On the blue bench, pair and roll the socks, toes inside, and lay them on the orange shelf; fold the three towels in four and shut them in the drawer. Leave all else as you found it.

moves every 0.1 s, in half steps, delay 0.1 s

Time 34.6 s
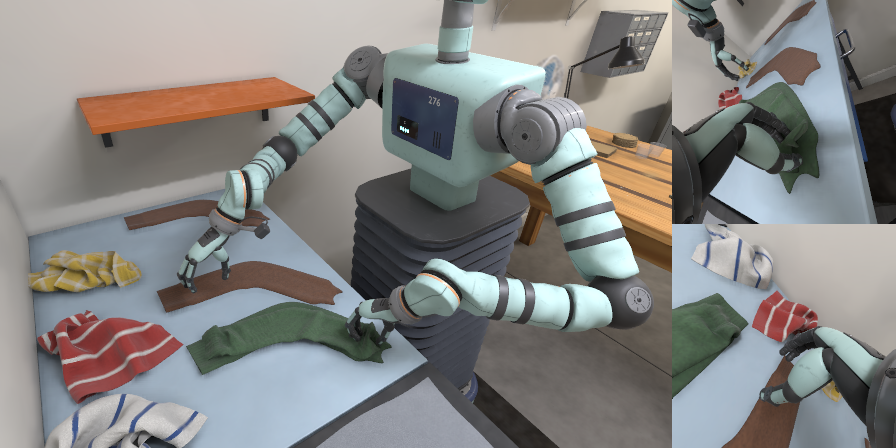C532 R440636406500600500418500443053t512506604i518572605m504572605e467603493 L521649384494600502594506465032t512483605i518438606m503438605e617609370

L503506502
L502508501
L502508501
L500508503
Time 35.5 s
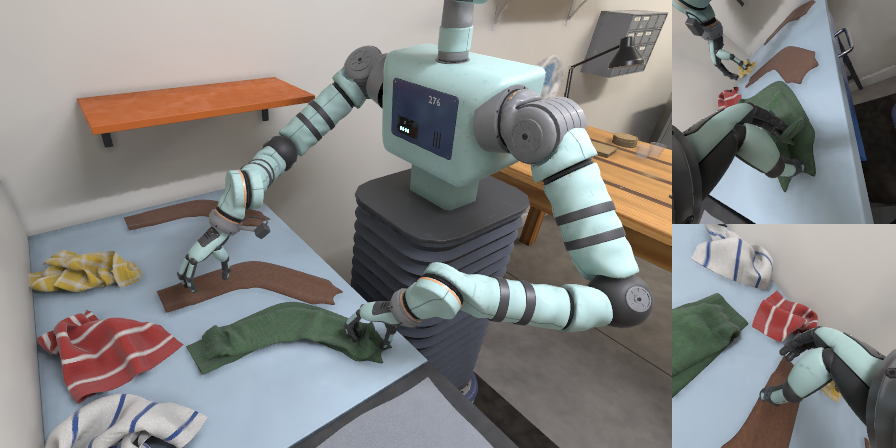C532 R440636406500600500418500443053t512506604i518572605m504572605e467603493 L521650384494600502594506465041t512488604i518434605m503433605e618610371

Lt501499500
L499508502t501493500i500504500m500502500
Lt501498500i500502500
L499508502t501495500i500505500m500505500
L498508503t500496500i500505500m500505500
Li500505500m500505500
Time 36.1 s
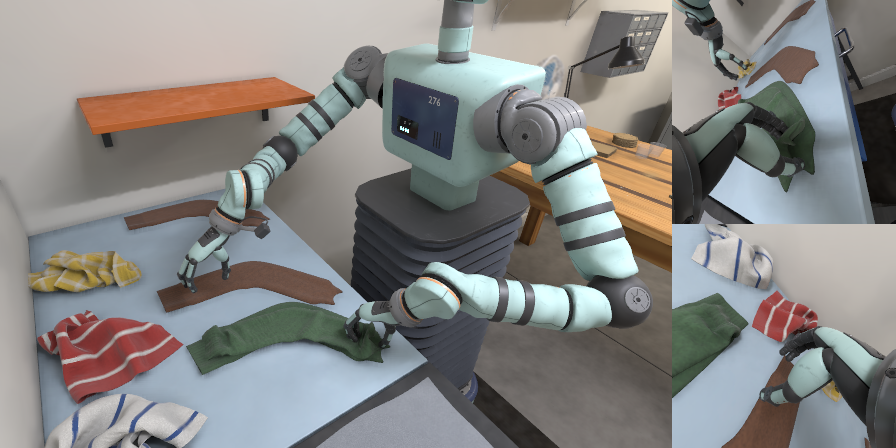C532 R440636406500600500418500443053t512506604i518572605m504572605e467603493 L521650384494600502594506465036t512485604i518437605m503436605e617610371

L499508502i500506500m500505500
L497508500t501494500i500506500m500505500
Lt501496500i500506500m500505500
L499508502t501494500i500506500m500505500
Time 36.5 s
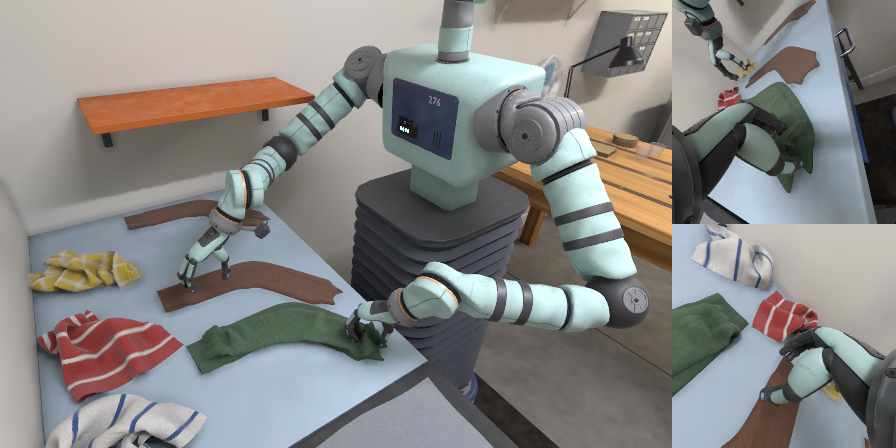C532 R440636406500600500418500443053t512506604i518572605m504572605e467603493 L520650384494600502594507465026t512482604i518443606m503442605e616610371

L499508502t500491500i500505499m500505500
L499508502t500494500i500507499m500505500
L499508502i500505500m500505500
L499508502t500497500i500504500m500505500
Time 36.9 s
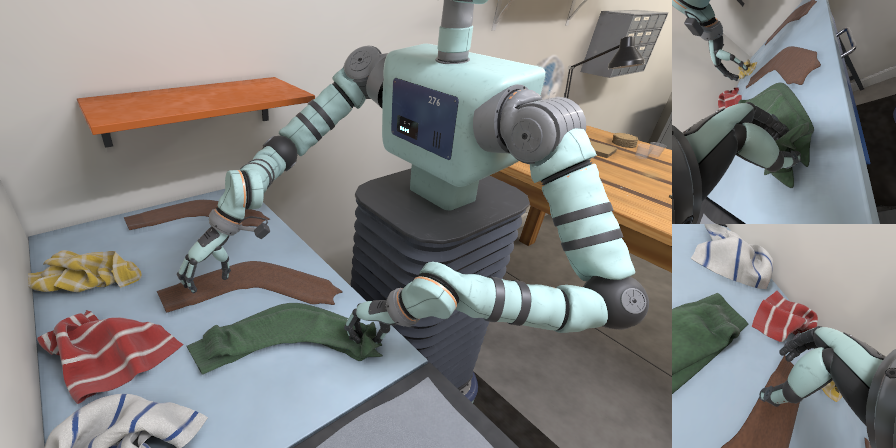C532 R440636406500600500418500443053t512506604i518572605m504572605e467603493 L519651385493600502593507465012t513474604i518450605m503449605e616611371

L499508502t500497500i500505500m500504500
Lt500496500i500505500m500505500
L502508501t500496500i500505500m500504500
L502508501t500495500i500506499m500505500
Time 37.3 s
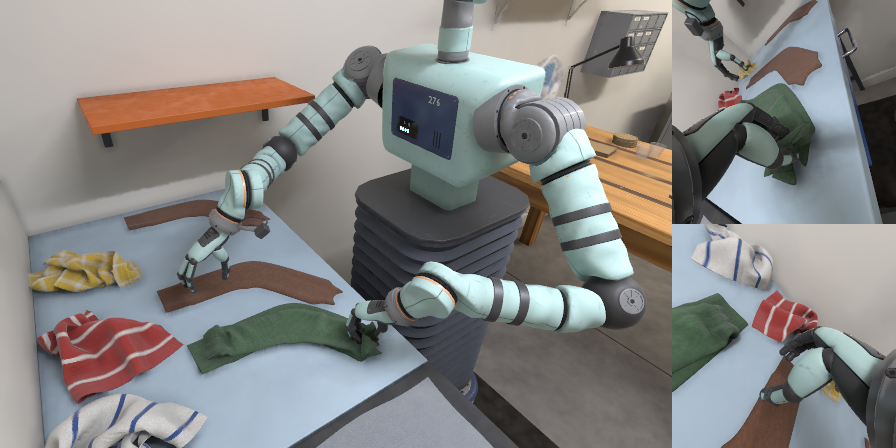C532 R440636406500600500418500443053t512506604i518572605m504572605e467603493 L519650385493600502593507465006t512472605i518453606m503453605e615611371

Lt500495500i500506499m500505500
Lt500493500i500506499m500505500
Lt501496499i500502499m500502500
Lt502483494i498511496m501506497
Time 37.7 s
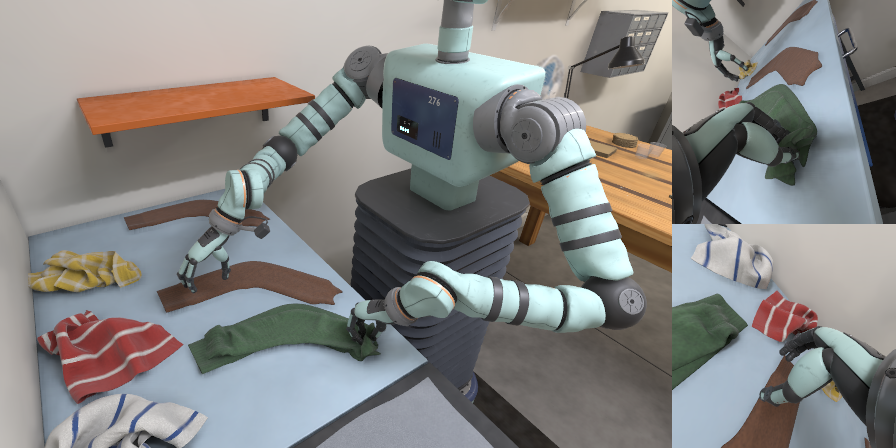C532 R440636407500600500418500443053t512506604i518572605m504572605e467603493 L519650385493600502593507465002t512472606i518457606m503456606e615611371

Lt504471487i497518491m501510495
Lt505464482i497522488m501512493
Lm501512494
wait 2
R501502520 L502504501500500497500
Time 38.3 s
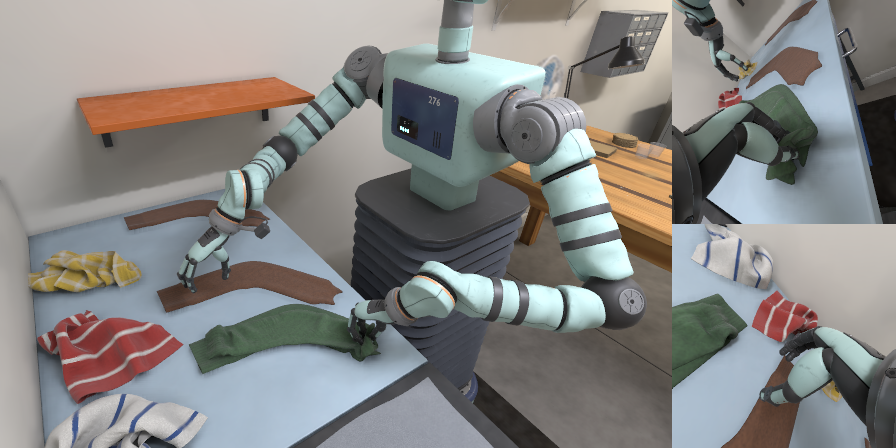C532 R440636407500600500418500443053t512506604i518572605m504572605e467603493 L519650385493600502594507465001t512471605i518458606m503457606e615611371

R503502544 L502498501497500493500
R504502557 L502492501497500490500
R503500558 L499488502497500490500
R507502559 L495488504494500484500
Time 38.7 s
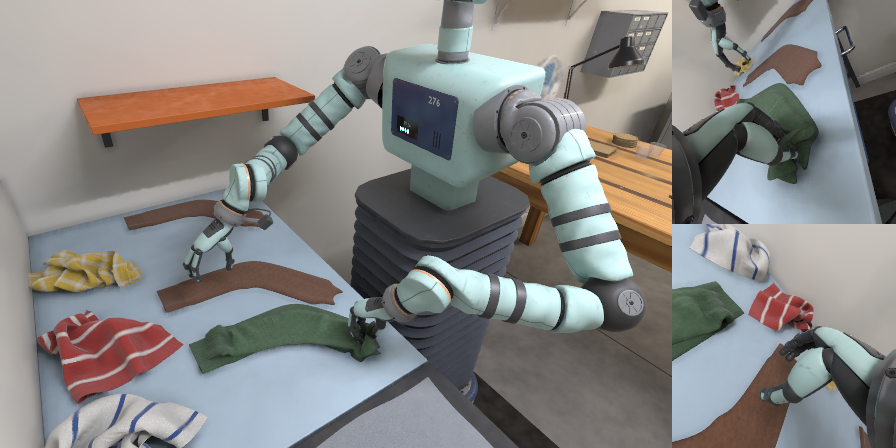C532 R440636417499600500418499443053t512506604i518572605m504572605e467606504 L519649385499600500594501465001t512471605i518458606m503457606e613610368

R510506561e497508559 L491490506491500474500
R512506563 L488490506489500470500
R502500504 L502502504503500507500
hold
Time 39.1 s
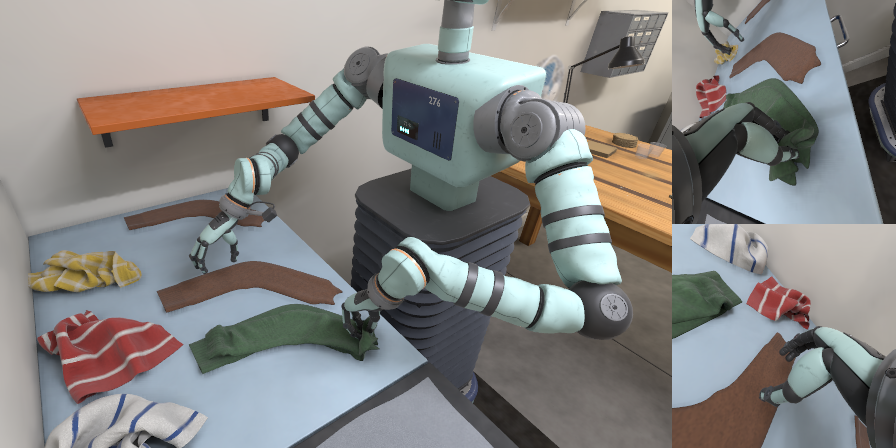C532 R441636422500600500418500443053t512506604i518572605m504572605e467607509 L518647385509600497593490465001t512471605i518458606m503457606e607608365

hold
R500502503 L499504502
hold
hold
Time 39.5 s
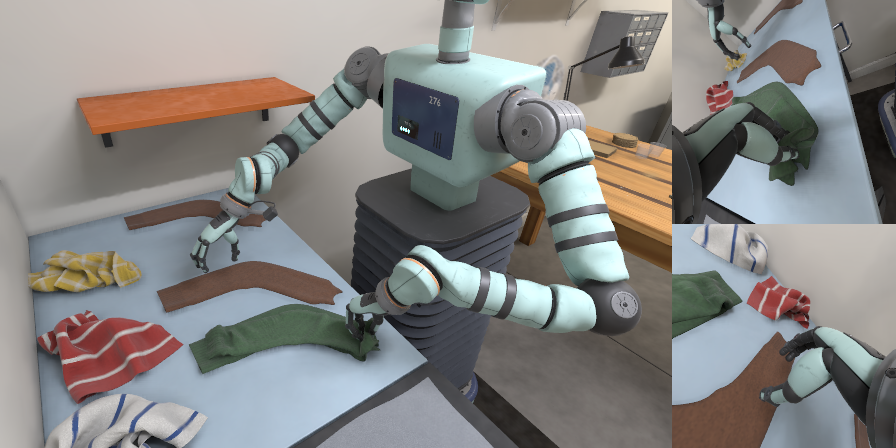C532 R442636422500600500418500443053t512506604i518572605m504572605e467607509 L519648385506600498594494465001t512471605i518458606m503457606e609608366

hold
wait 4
Re506506499
Re527526492
Re547542482
